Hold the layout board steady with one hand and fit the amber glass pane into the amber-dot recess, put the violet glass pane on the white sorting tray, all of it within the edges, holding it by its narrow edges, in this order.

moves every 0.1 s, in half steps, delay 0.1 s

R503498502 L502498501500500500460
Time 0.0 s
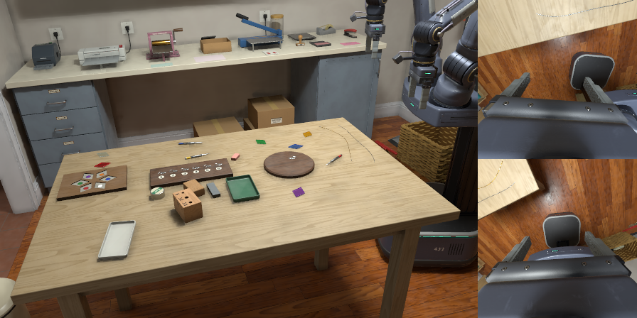C529 R639611676500600500508500600110e699533722 L648628570500600500508500600110e713534599

L489502510500498500460
L467510522500494500460
L444516536500490500500
L426520545499486502500
L417524552499484502460
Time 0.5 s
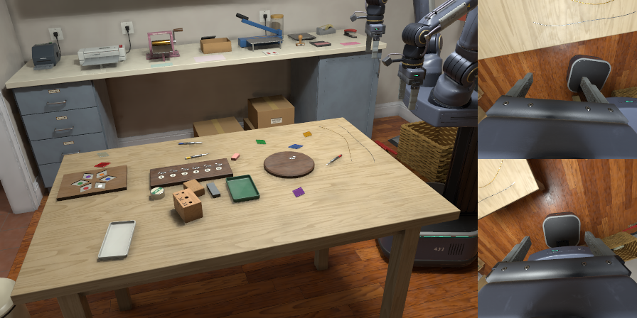C529 R639611676500600500508500600110e699533722 L637631577501600500501500600083e704536595

L415526552500484500464
L415526552500484500500
L415524552501484503500
L413524554501482503500
L417524552499482502500
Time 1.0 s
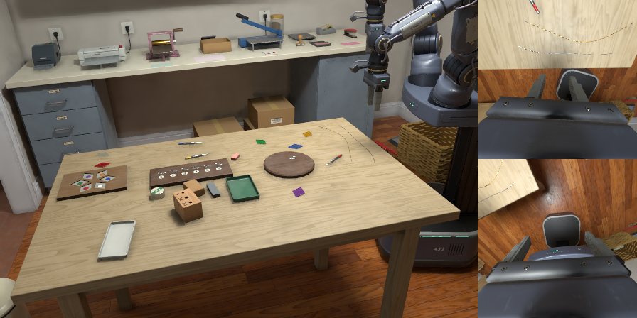C529 R639611676500600500508500600110e699533722 L613639591501600500485500599047e682543594

L416526551499484502500
L415526552499484502500
L415526552502482501500
L415526552502482501500
L415528552499482502500
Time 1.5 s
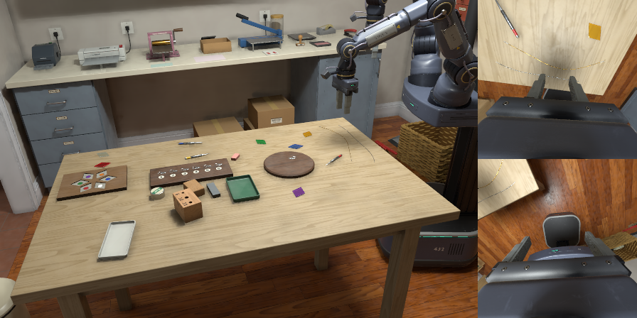C529 R639611676500600500508500600110e699533722 L589646604501600500469500595047e660555600

L416530551499484502500
L419540548501484503500
R502500501 L427550544501484503500
L439560537499484502500
L453568529499484502500
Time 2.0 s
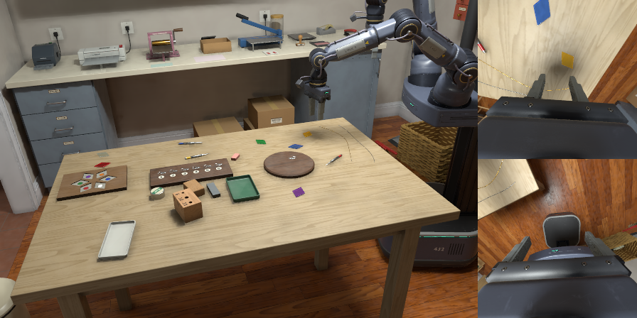C529 R639611676500600500508500600110e699533722 L568659616501600500454500589047e641574611

L472562518499488502500
L488548507
L497528501502498501500
L500510500502498501500
hold
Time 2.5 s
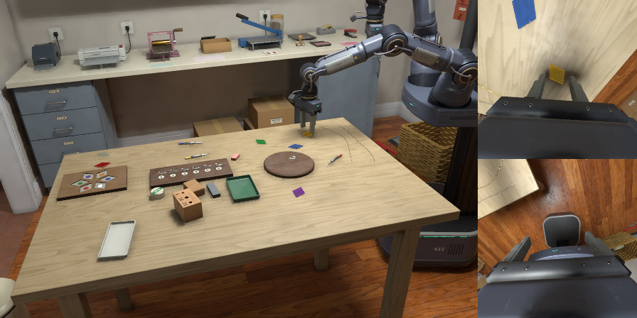C529 R639611676500600500508500600110e699533722 L563670619500600500449500586047e636583614

hold
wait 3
L504494500
hold
L503496502
hold
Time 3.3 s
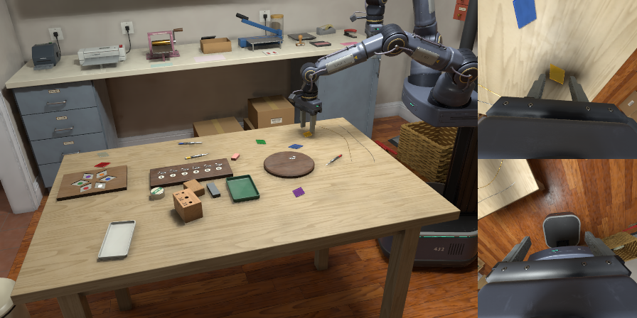C529 R639611676500600500508500600110e699533722 L563670619500600500449500586047e637582614

hold
L502500501
L503504499499498502500
L503508499
L504508500498498499500
L503508499
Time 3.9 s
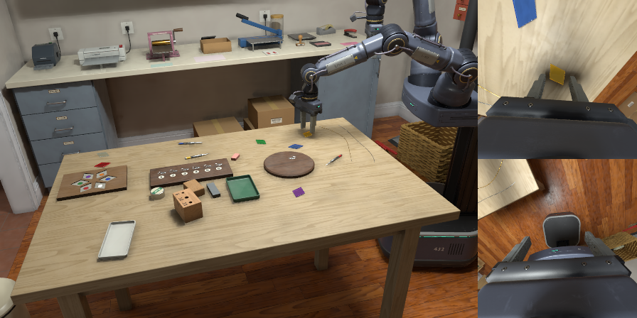C529 R639611676500600500508500600110e699533722 L564671619500600500448500585047e636583614

L502508501500500500500
L502510501
L502510501
L502508501
L502506501
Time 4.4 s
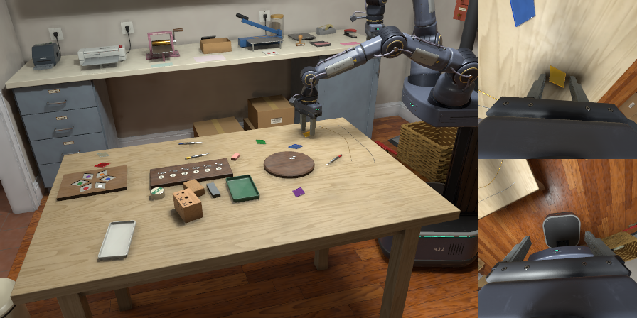C529 R639611676500600500508500600110e699533722 L564674619500600500448500585047e636585614

L503506502
L502504501
L502504501
hold
L502498501
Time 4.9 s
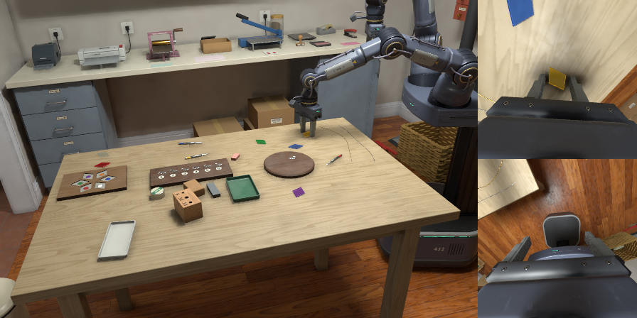C529 R639611676500600500508500600110e699533722 L564676619500600500448500585047e635585614

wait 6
L503496499500500500480
hold
hold
L503498502
hold
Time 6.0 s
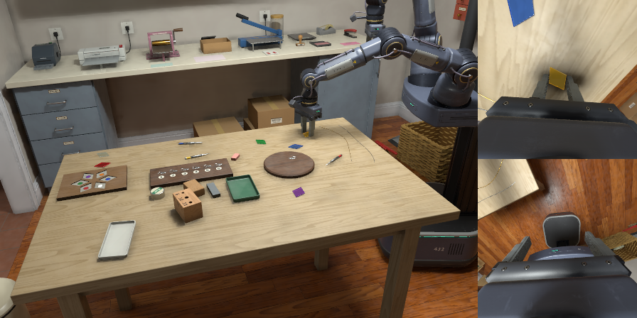C529 R639611676500600500508500600110e699533722 L564676619500600500448500585033e636585614

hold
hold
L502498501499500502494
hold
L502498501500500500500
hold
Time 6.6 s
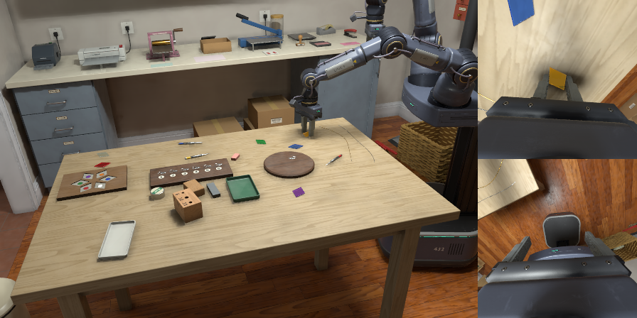C529 R639611676500600500508500600110e699533722 L564676619500600499448500585032e636585614

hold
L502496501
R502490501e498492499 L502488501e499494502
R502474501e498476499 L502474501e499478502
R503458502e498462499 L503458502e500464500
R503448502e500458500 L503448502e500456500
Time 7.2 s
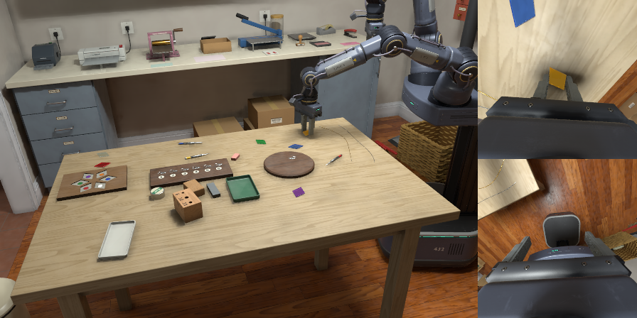C529 R638607676500600500508500600110e699528722 L564672619500600500448500585032e636580614

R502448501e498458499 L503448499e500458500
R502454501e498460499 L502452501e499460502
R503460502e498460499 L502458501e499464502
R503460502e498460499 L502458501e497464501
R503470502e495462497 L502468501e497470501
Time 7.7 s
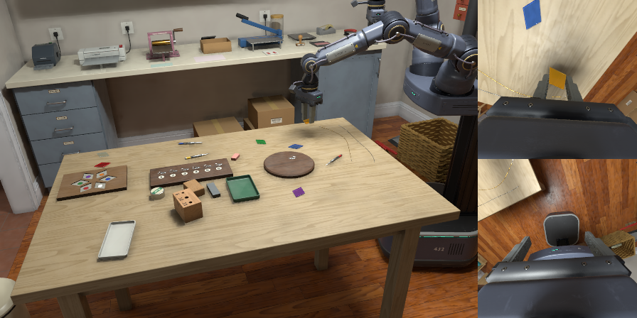C529 R638594676500600500508500600110e700517722 L564659619500600500448500585033e636568614

R502484501e495474497 Le496482502
hold
hold
hold
hold
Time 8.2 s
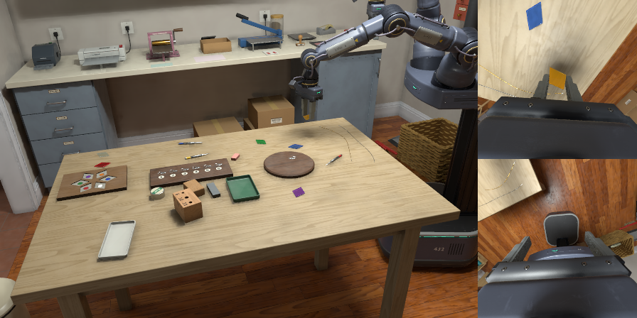C529 R638591676500600500508500600110e699513722 L564656619500600500448500585032e636566614

L503496502
B503498502
B508494506
R501500503 B514488510
B520483514
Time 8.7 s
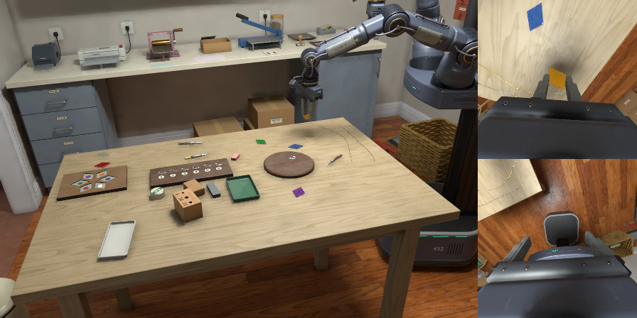C529 R637591676500600500507500600110e695513724 L562656618500600500447500584032e633566616

B526479518
B532475522
B536472525
B542468529
B546465531
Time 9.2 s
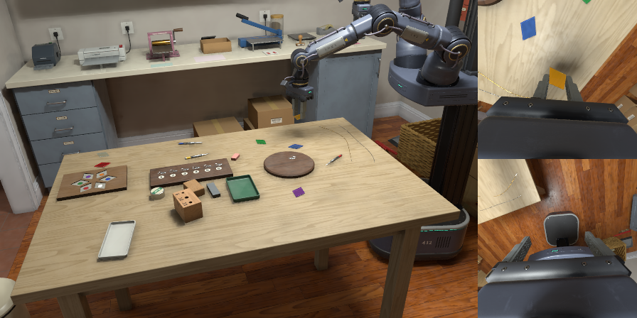C529 R621591683500600500499500600110e674513736 L552656619500600500440500580032e622566622

B550462534
B552460536
B554459537
B556458538
B556457539
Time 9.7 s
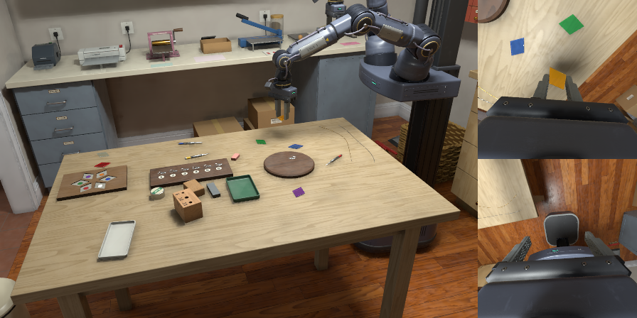C529 R594591691500600500485500599110e639513750 L534656618500600500430500571032e603566631

B557456540
B556457538
B554458537
B551461536
B550462535
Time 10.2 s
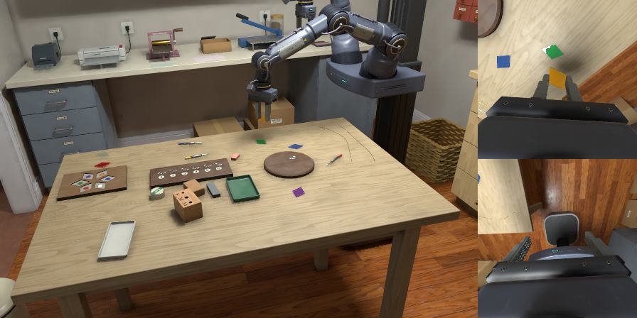C529 R564591695500600500471500596110e600513761 L515656615500600500420500560032e582565637

B547464532
B541468528
B536472525
B532475522
B527479519
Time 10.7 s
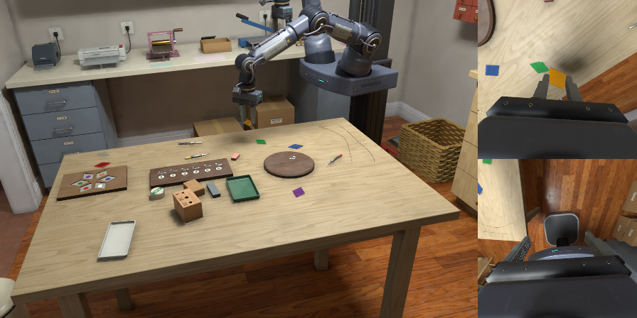C529 R541591695500600500461500592110e571513764 L501656610500600500414500551032e566565639

B521483515
B514489510
B508494505
B504497502
B504499502
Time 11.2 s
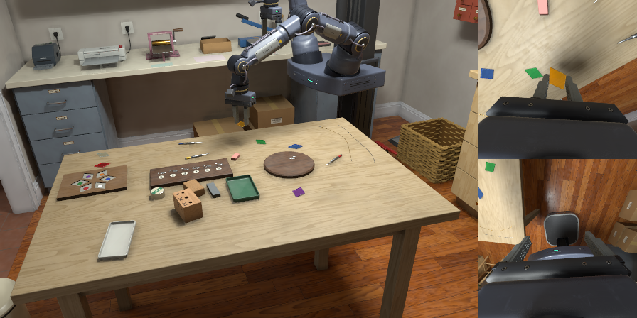C529 R532591694500600500457500590110e562513765 L496656607500600500412500547032e561565639

B508498504
B513496506
B518495508
B524494510
B529492513
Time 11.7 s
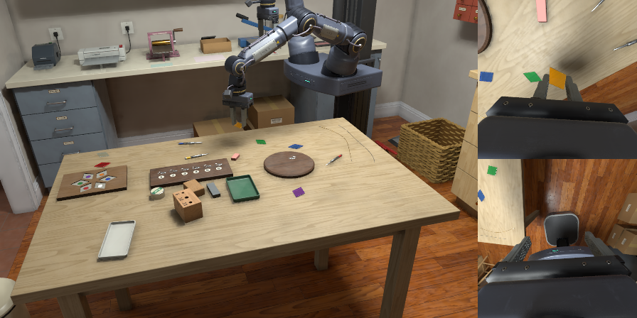C529 R526591691500600500455500589110e553513762 L492656604500600500411500546032e555566636

B534490515
B538490516
B542489518
B545488520
B550486523
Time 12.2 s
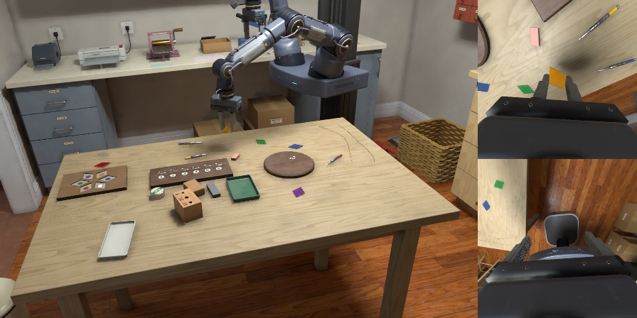C529 R509591682500600500450500587110e530513753 L480656592500600500408500540032e540566629

B554486524
B557485525
B561484527
B562484528
B564484528
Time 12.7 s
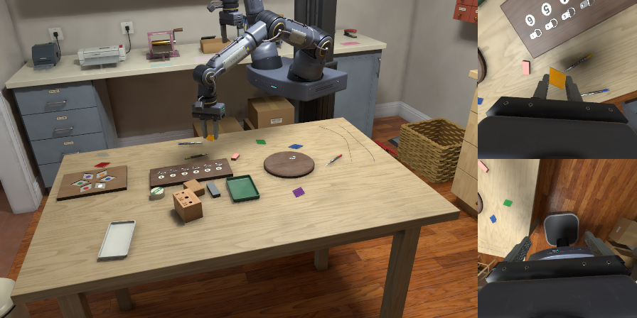C529 R484591666500600500442500581110e497513738 L464656574500600500405500531032e520566615

B567483529
B568482530
B569482531
B572481532
B571482531
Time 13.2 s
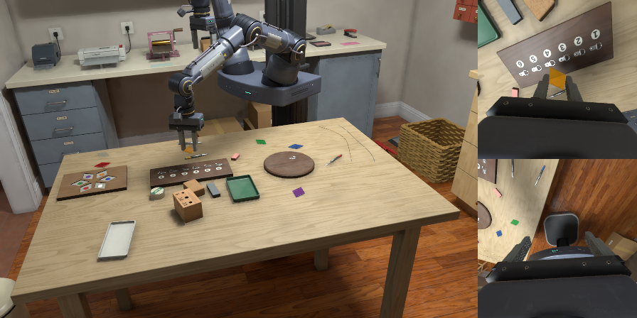C529 R456591643500600500433500574110e461513717 L447656549500600500402500520032e497566597

B573481532
B571482531
B571482531
B570482531
B570482531
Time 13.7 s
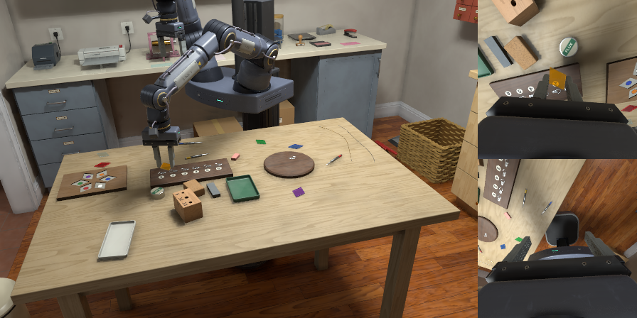C529 R430591616500600500424500566110e425513689 L432656522500600500400500508032e476565574

B567483529
B567482529
B564483529
B560484527
B558485526
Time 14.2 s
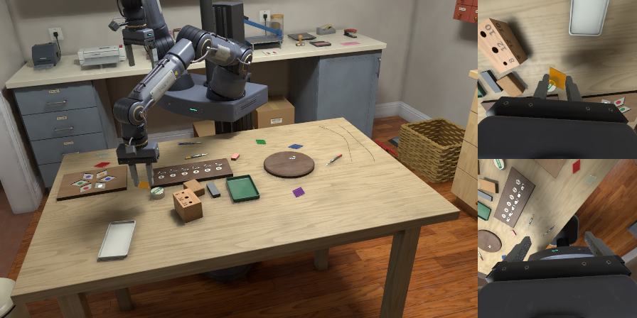C529 R408591588500600500418500557110e396513661 L420656495501600500400501497032e459565553

B556485525
B551487522
B549487521
B543488519
B540489518
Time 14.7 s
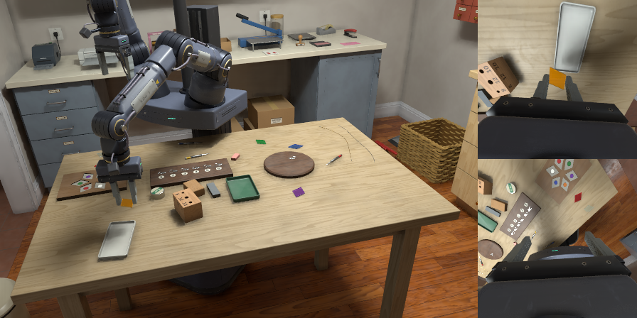C529 R394591564500600500413500549110e376513637 L414656472500600500401500488032e448565534

B536491516
B531492513
B526493511
B521494509
B516495507
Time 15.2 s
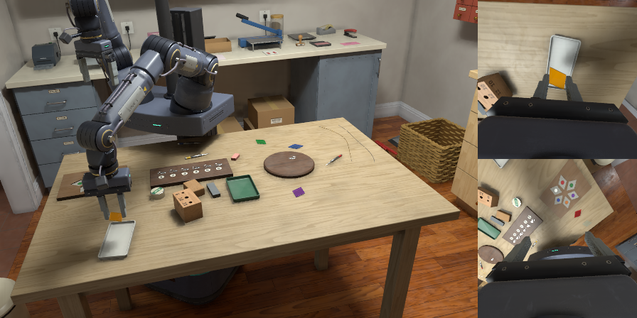C529 R386591549500600500411500545110e365513622 L411656459500600500401500483032e442565523

B511497505
B506498503
hold
hold
hold
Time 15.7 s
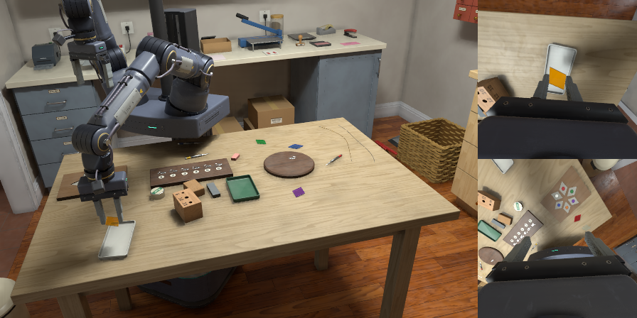C529 R384591546500600500410500543110e363513619 L411656455500600500402500482032e441565521

hold
hold
hold
hold
R488518497499500497460
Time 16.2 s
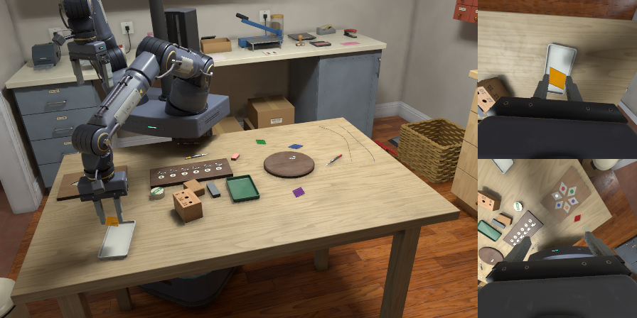C529 R384591546500600500410500543110e363513619 L411656455500600500402500482032e441565521

R474540488499498494460
R462560481500496493460
R457570478499496490500 L498498506
R456576477499496487460 L489498529500506500500
R455576478499496487460 L477496554500514500500
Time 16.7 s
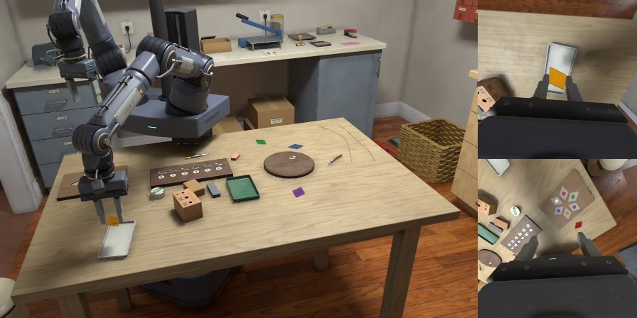C529 R375608540508600500409507541066e359516611 L410656458500600500401500483032e441563522

R455574478498496489460 L466496580500522500500
R456574477498496489460 L459496597500530500500
R454576475499496487463 L455496609500534500500
R452576474499496487500 L455496609500532500500
R454576475498494489500 L457496605501532498500
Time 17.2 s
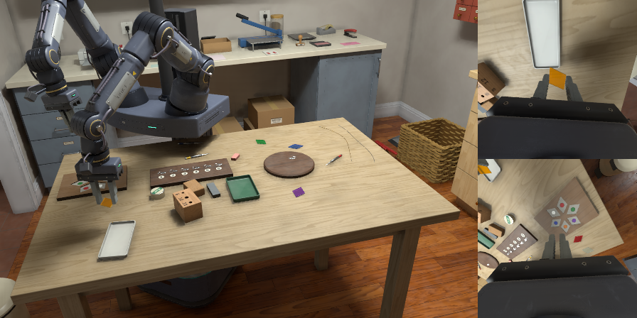C529 R362629533519598500409518537000e350525597 L399656483500600499400500510032e439548530

R456578477498494489500 L457496608501534498500
R457578478498496489500 L456496607502532501500
R461580480498496489500 L456496607502532501500
R467582481499496487500 L457498605500532500500
R470582483499496487500 L457498605500532500500
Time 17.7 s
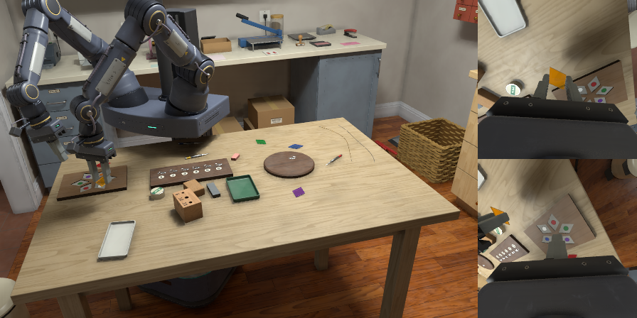C529 R351651526530595501410528532000e338541583 L386655511500600499408500540032e432539540

R477580488498496489500 L457498605501532498500
R485574493498498492500 L457500605501534498500
R494558498499498494500 L457510605502534501500e462500523
R498538499 L460522600502532501500e457508520
R501518498498500499500 L468540584500528500500e447520516
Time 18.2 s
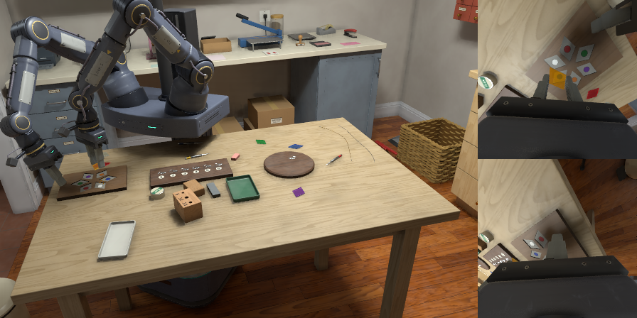C529 R347669524537593501411535530000e330556576 L374658539500600500425500566032e422537548

R502504501 L473552565500526500500e443530511
L484552540502520501500
L495538516499510502500
L501522506499504502500
L502506501500502500500
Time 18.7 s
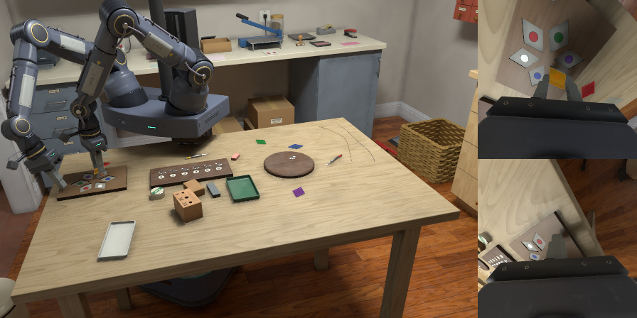C529 R347670524537593501411536530000e330557576 L370669548500600499436500577032e411543550

hold
L502498501
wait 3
R503496502 L503500499
hold
hold
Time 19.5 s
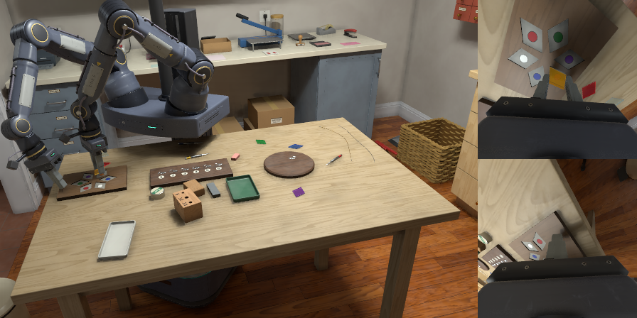C529 R348669524537593501411536530000e330556576 L370669548500600500436500577032e411544549

hold
R501504503
R504514505
R507520504
R503518502
R502514501
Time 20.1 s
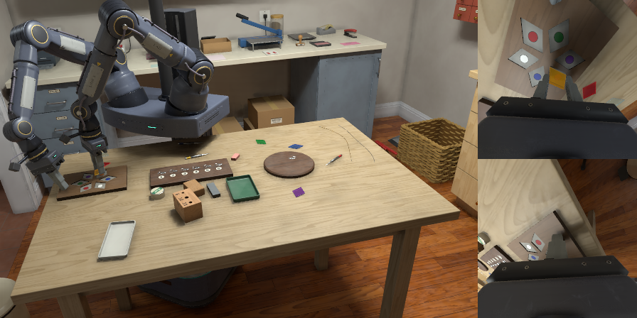C529 R348672525537593501411536530000e330558576 L370669548500600500436500577032e411544549

hold
R502510501
hold
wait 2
R502508501 L501502503
R502506501 L502506504
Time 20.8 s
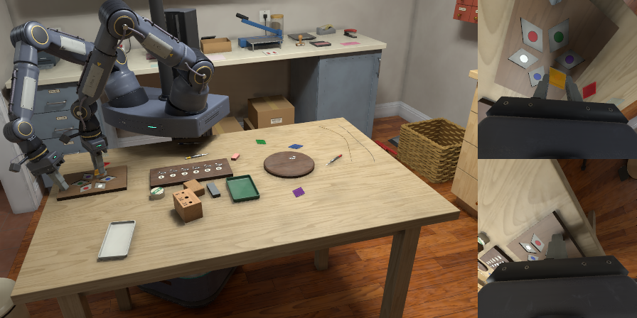C529 R348672525538593500411536530000e329558576 L370669548500600500436500577032e411544549

L504508505
L504508505
L503508502
L502508501
L502508501
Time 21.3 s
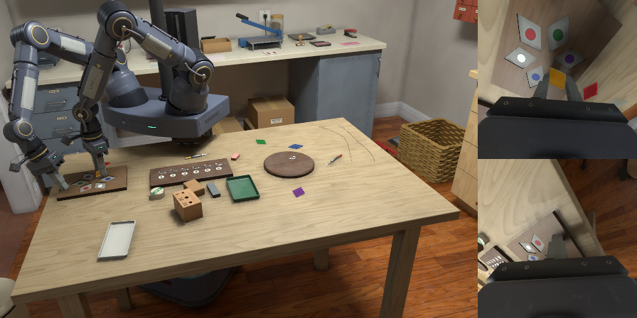C529 R348672525537593501411536530000e330558576 L371672549500600500436500577032e409545549

L502506501
L502504501
L502498501
hold
hold
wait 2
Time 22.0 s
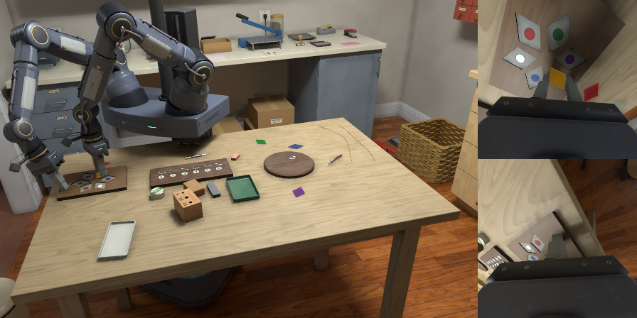C529 R348672525537593501411536530000e330558576 L371673549500600500436500577032e409546549

hold
L500500500500500500510
L500500500500500500508
hold
hold
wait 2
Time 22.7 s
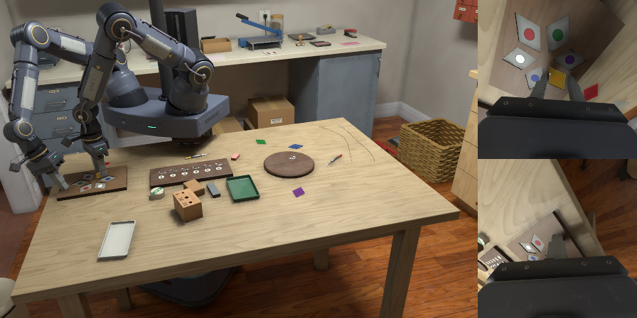C529 R348672525537593500411536530000e330558576 L371673549500600500436500577041e409546549

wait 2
L507472500
R502502501 L515444498
R501490503501500503500 L540430493500502500500
R500476504500500507500 L568432486500502500506
R496456507500502512500 L591446480500502500500
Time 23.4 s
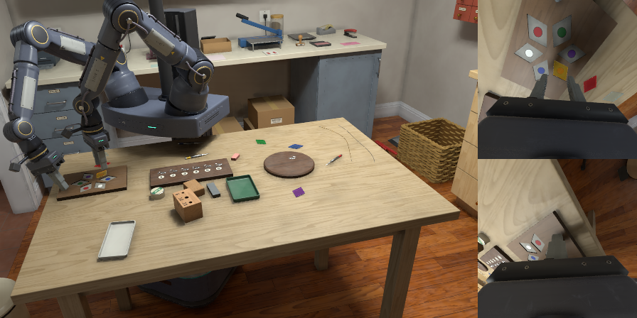C529 R348671525536593501411534530000e331556576 L377661548500600500437500577040e422535550

R494444510499502516500 L602466477500502500500
R489444514500500519500 L606484475500502500500
R485446519502500520540 L609494474500502500500
R484448525502500520540 L609500474
R482450529500502519540 L608500476500502500500
